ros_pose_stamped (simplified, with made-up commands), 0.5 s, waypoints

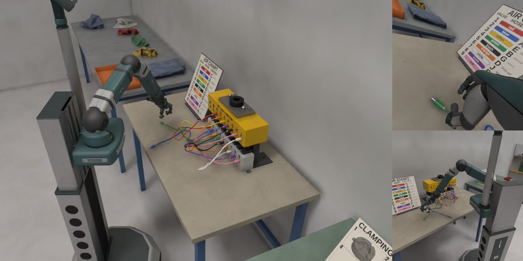R 314 581 887, -16 6 -99, 62 78 -5, 15, tips 17 26 106, 17 68 108, 6 43 74. Base. Camera 516 -1315 2060, 0 83 -56, 100 0 -1
pose: {position: {x: 0.3136, y: 0.5808, z: 0.8869}, orientation: {x: -0.330, y: -0.940, z: -0.001, w: 0.084}}
gripper: {position: 0.0152}
thumb: {thumb_x: 0.0172, thumb_y: 0.0257, thumb_z: 0.1064}
index: {index_x: 0.0173, index_y: 0.0683, index_z: 0.1078}
middle: {middle_x: 0.0063, middle_y: 0.0435, middle_z: 0.0737}
base: {forward: 0.0000, left: 0.0000, turn_left: 0.000}

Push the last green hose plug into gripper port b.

pose: {position: {x: 0.2993, y: 0.5895, z: 0.8471}, orientation: {x: -0.319, y: -0.944, z: -0.019, w: 0.082}}
gripper: {position: 0.0151}
thumb: {thumb_x: 0.0173, thumb_y: 0.0251, thumb_z: 0.1064}
middle: {middle_x: 0.0063, middle_y: 0.0434, middle_z: 0.0737}
